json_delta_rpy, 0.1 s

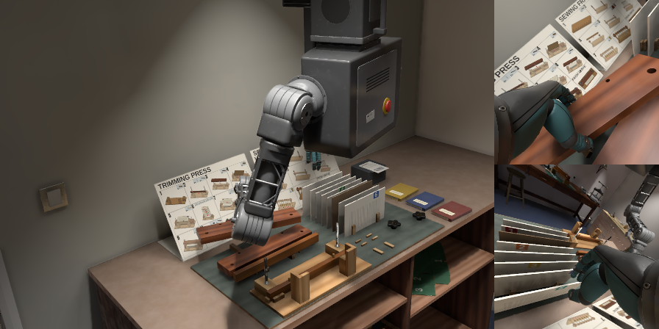R 339 -394 210, 0 0 -100, -57 82 0, 23, tips 15 28 124, 24 66 125, 7 66 125, -10 40 66. L 393 -4 117, 0 0 -100, -78 63 0, 70, tips 19 -3 124, 20 -89 125, 3 -88 125, -10 -40 66. Base. Camera -661 1316 1059, 57 -72 -39, -80 -60 -6

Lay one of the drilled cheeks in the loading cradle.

{"right": {"grip": 0.24}, "left": {"position": {"x": -10.8, "y": 2.4, "z": 5.5}, "rotation": {"roll": 0.2, "pitch": 0.0, "yaw": -6.8}, "grip": 0.58}}
